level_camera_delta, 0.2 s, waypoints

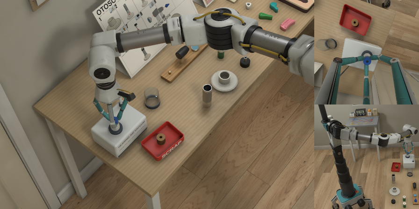R -223 1432 947, 0 100 0, -81 0 -58, 20, tips 0 -14 199, 15 9 199, -16 8 199. Base. Camera 2350, -5 82 57, 100 6 0

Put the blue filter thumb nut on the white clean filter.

R501502499500531500487t500499500i501500500m500501500 B500500500
